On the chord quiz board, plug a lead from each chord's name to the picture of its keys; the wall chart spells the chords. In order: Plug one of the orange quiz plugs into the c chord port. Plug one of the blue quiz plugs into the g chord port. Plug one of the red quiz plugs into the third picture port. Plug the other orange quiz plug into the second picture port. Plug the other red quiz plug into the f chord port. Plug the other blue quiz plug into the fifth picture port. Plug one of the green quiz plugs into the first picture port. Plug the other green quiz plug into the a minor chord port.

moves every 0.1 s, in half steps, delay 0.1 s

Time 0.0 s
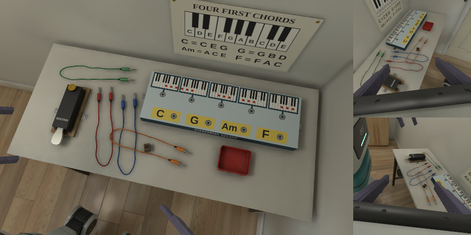C571 R474666236443556560565486575128e519690152 L388666295571568520531495405128e284671284

hold
B505500500
B517500500
B532500500
B545500500
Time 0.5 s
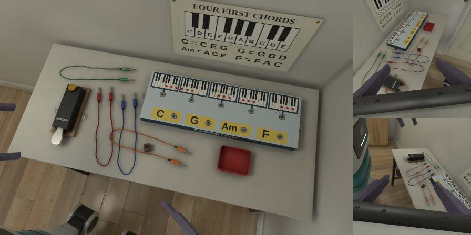C571 R477666242443556560565486575128e522690159 L391666301571567520531495405128e287670290

B553500499
B554500499
B549500500
B539500500
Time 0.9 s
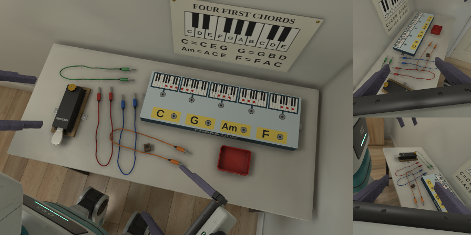C571 R488667264443556560565486575128e532690179 L402666322571568520531495405128e298671311

B525500500
B510500500
hold
hold
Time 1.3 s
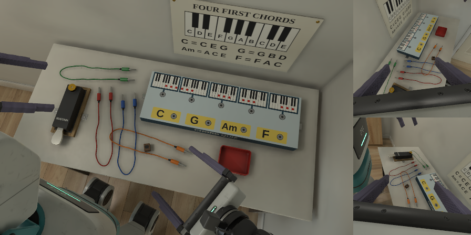C571 R490666269443556560565486575128e535690185 L405666328571568520531495405128e301671317

hold
hold
hold
hold
R499510533496492517460
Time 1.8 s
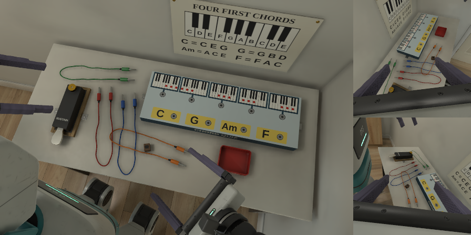C571 R490666269443556560565486575128e535690185 L405666328571568520531495405128e301671317

R499524565493484532460
R503536570491486530460
R504544558489492519500e510486524
R502550550484496506500e512510554
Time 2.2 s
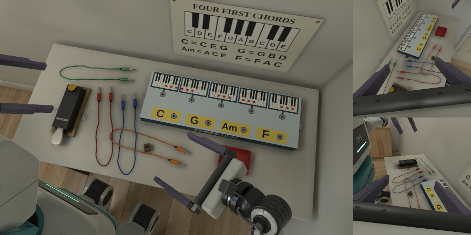C571 R491674283427547550558505581107e537685188 L405666328571568520531495405128e301670317

R500556546481494496460
R501566544471494483460
R503574541463494470460
R504578537459496460460
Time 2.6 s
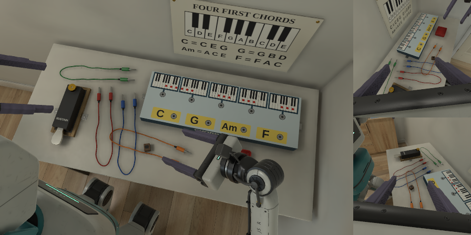C571 R491690294433568530555518581082e539688209 L405666328571568520531495405128e301670317

R503578531458498452500
R505568525463496448465e495458593
R505558518470496448500e494434576
R505550513474496449500e490434564
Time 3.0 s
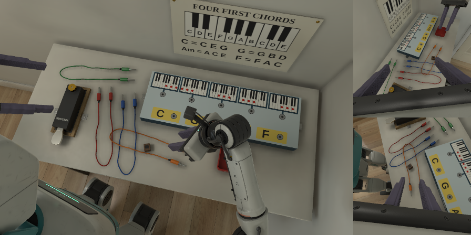C571 R492704299460591509559518578036e538680230 L405666328571568520531495405128e301671317

R505546511476494450500e483432568
R503546509478490447500e475434572
R503548509479488442500e460436579
R502552508480482440500e450434580
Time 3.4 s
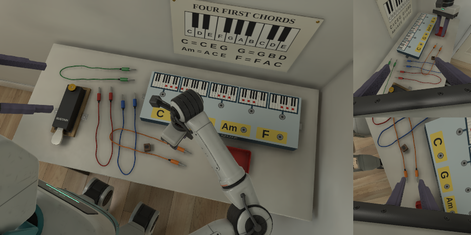C571 R493716301507599488558505581036e532665247 L405666328571568520531495405128e301670317

R503558507482476444500e440438578
R503566507486474457500e442450564
R502578504489478473500e453470548
R502560501493486488500e472486527
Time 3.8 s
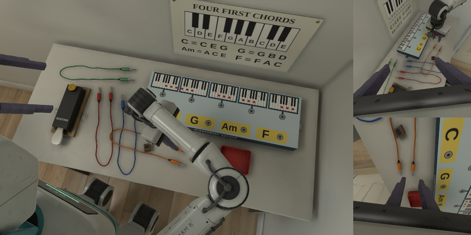C571 R493729303537591482545499589036e520654261 L405666328571568520531495405128e301670317

R500524500497494498500
hold
hold
R500500500
hold
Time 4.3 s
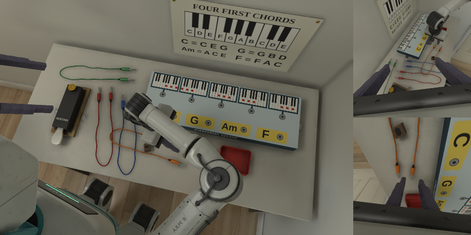C571 R493732303538591482543500591036e518654263 L405666328571568520531495405128e301670317

R501510498
R502542497
R502566497502498501500
R501562498
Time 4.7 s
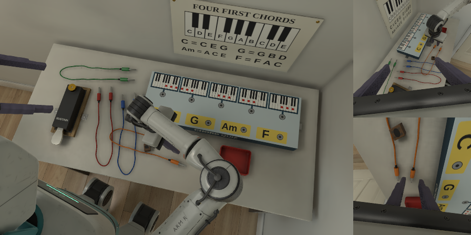C571 R494741302538591482542500591036e519658263 L405666328571568520531495405128e301670317

R498544499
R498526499
R500514500
hold
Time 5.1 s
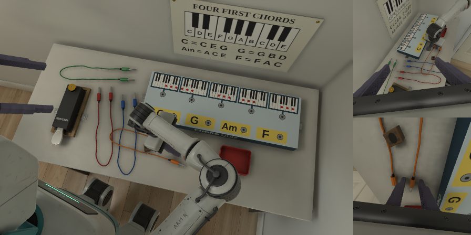C571 R494747302538591483542500591036e519662264 L405666328571568520531495405128e301670317

hold
R500502500499500502464
hold
hold
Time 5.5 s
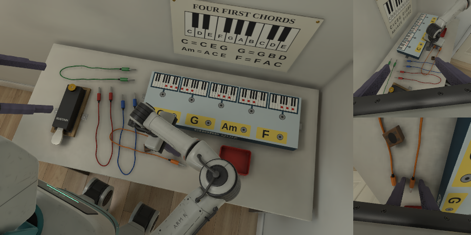C571 R494747302538591482542500591033e519662264 L405666328571568520531495405128e301670317

R500502500
R499502497500500500500
hold
hold
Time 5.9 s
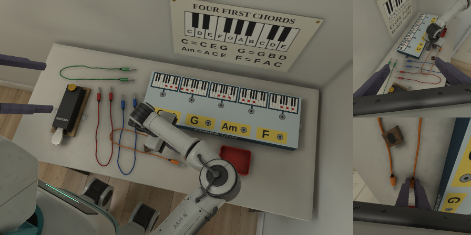C571 R494747302538591483542500591013e519662264 L405666328571568520531495405128e301670317

hold
R495476479
R491446460
R491414460501500503500
R489400470503502509500
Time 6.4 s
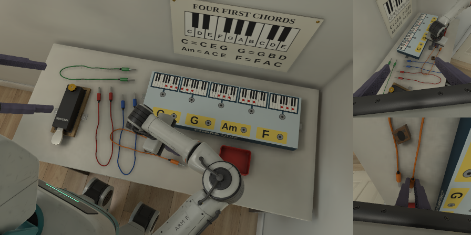C571 R492739297537591483542500591013e522656259 L405666328571567520531495405128e301670317

R488404492511502527500
R490416518520502545500
R491432538525502556500e552498410
R494446552527502560500
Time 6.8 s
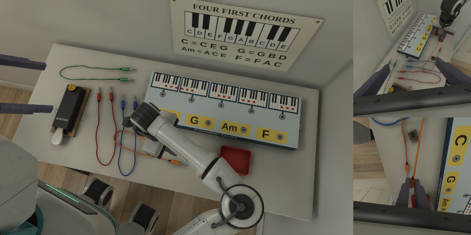C571 R490719297513599495543499590013e532651242 L405666328571567520531495405128e301671317

R494458562527502560500
R494468566530502559500
R494478569530502559500
R496486570530502559500
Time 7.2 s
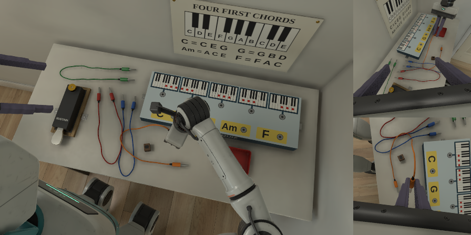C571 R488709313462591518544500590013e538660231 L405666328571567520531495405128e301671317

R495496567530502559500
R496506560528502558500
R496518553528502558500
R498530545529504554500
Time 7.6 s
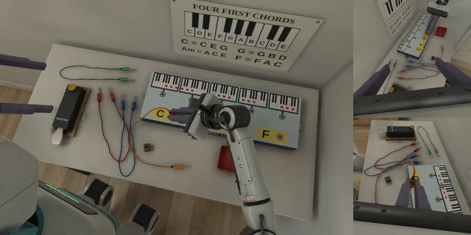C571 R487710325431564534545501589013e539676228 L405666328571567520531495405128e301671317

R500552532520504535500e491562503
R499566519509502516500e489542509
R497546508
R499516502
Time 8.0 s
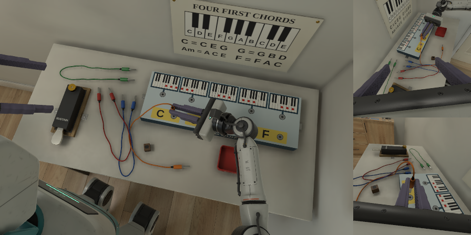C571 R488721331419542542546501589013e537687229 L405666328571568520531495405128e301670317

hold
hold
hold
hold
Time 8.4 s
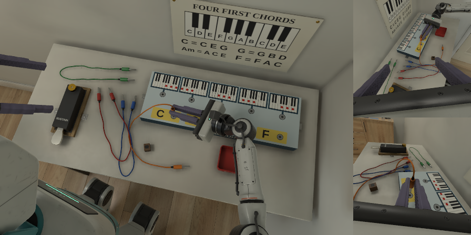C571 R488722332420543542547500589013e537686229 L405666328571568520531495405128e301670317

R500512500502498501500
R502524501
R502530501501500503500
R502530501
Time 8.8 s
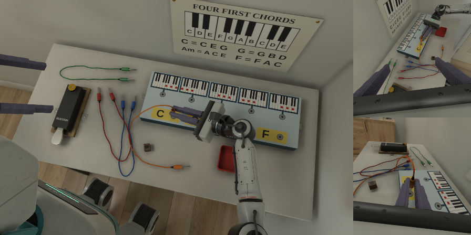C571 R488726332419541542546500589013e536689229 L405666328571568520531495405128e301670317

R499534502499500497500
R499536502
R500544500497502493500
R500544500
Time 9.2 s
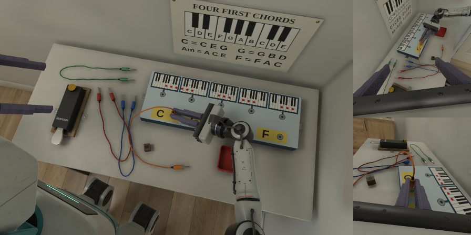C571 R488731332419541542546500589013e535691230 L405666328571567520531495405128e301670317

R501556498496500492500
R500558500
R500546500
R500542500
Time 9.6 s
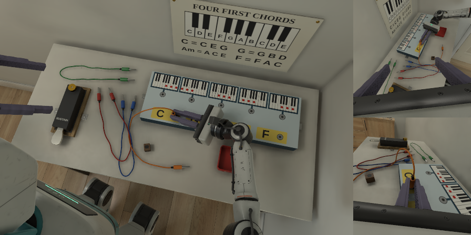C571 R488734332419541542545499589013e535693231 L405666327571567520531495405128e301670317

R500528500496502495500
R500514500498502496500
R500504500497502498500
R500496500
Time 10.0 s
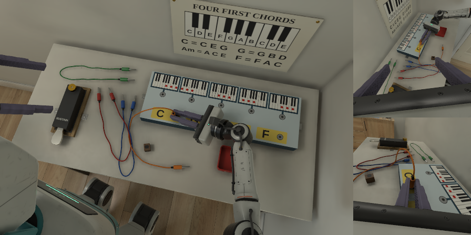C571 R488734332419541542546500589013e535693230 L405666328571568520531495405128e301671317

R500500500498500499500
R500504500
R500506500
hold
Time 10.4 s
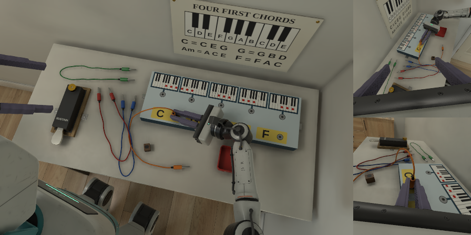C571 R488734332419541542546500589013e535693230 L405666328571567520531495405128e301670317

hold
R500506500500500500523
hold
hold
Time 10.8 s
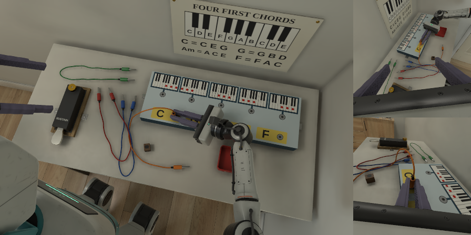C571 R488734332419541542546500589023e535693230 L405666328571567520531495405128e301670317

hold
hold
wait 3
R530472484
R559440470
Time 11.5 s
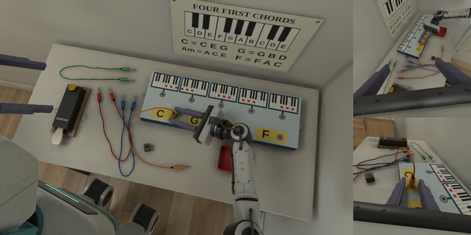C571 R488734331419541541546500589036e536692229 L405666328571568520531495405128e301670317

R559410467502498497500e521450469
R536396476505492493500
R501408491511478476500
R469430506518464459500
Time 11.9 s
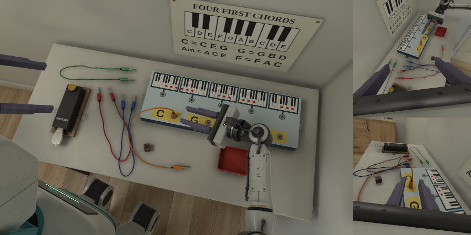C571 R498712325420547538539492592036e539681226 L405666328571568520531495405128e301670317

R450450517523456453500
R444468522525454449500
R440480524527456450500
R433486527525456452500
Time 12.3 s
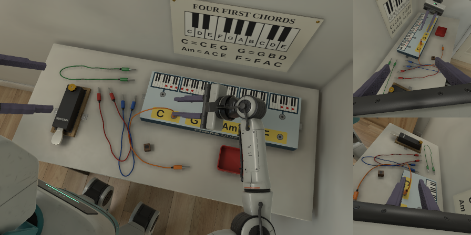C571 R486703330432570523498467594036e535671241 L405666328571568520531495405128e301670317

R429494529524456451500
R426500530524456451500e459452564
R428508528525456452500
R429516529525456452500
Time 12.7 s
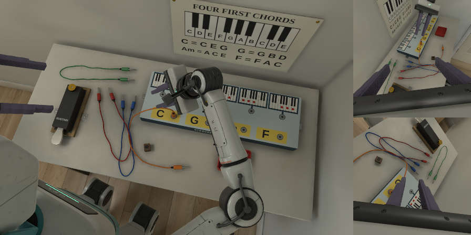C571 R472703335453586518458460581036e526661256 L405666328571568520531495405128e301670317

R435524528525458452500
R440530527525458452500
R448534523525456452500
R454540522525456452500
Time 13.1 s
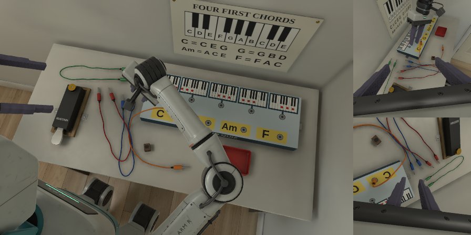C571 R458709342481595524421470553036e514655267 L405666328571568520531495405128e301670317

R460550519525456452500
R465562515524460454500
R475582512517472468500
R486592507508484484500
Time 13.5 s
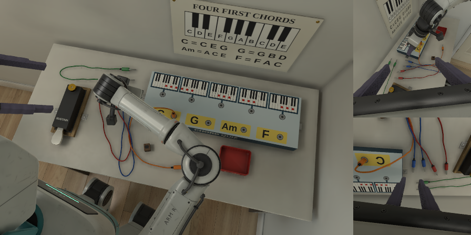C571 R449722345505592539402496521036e505656274 L405666328571568520531495405128e301670317

R493560503505494493500
R498518499
hold
R500500500
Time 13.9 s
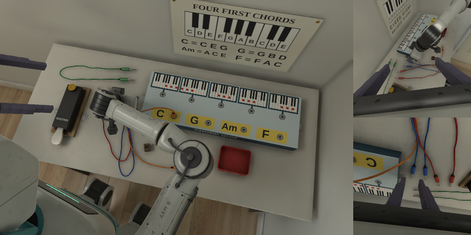C571 R448732346508590542401501516036e504659275 L405666328571568520531495405128e301670317

R500506500
R500536500497502501500
R500564500496504502500
R499564502
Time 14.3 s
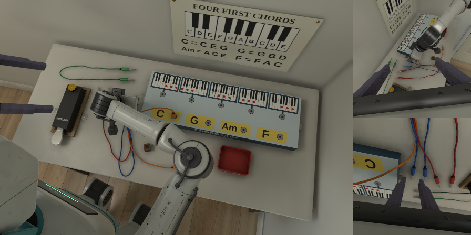C571 R448738346507591541402500517036e503664276 L405666328571568520531495405128e301670317

R500550500
R501530498
R500516500
hold
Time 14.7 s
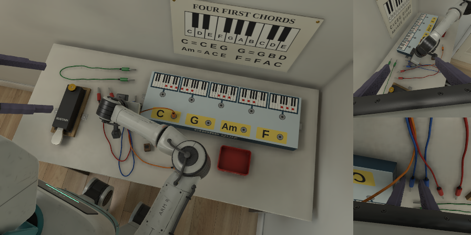C571 R448747346507591541402500518036e502668277 L405666328571568520531495405128e301670317

R500504500500500500464
hold
hold
hold
hold
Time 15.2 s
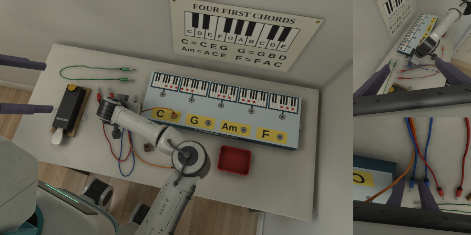C571 R448747346507591541402500518020e502668277 L405666328571568520531495405128e301670317

hold
hold
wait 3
R498466499503498499500
R500426500507498497500
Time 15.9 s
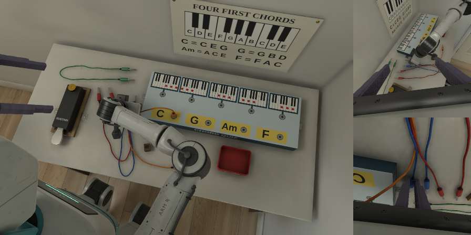C571 R448747346507591541402500518013e503666276 L405666328571568520531495405128e301670317

R506394499511498495500
R511382498513498495500
R524378497513506502500
R535386495512514511500
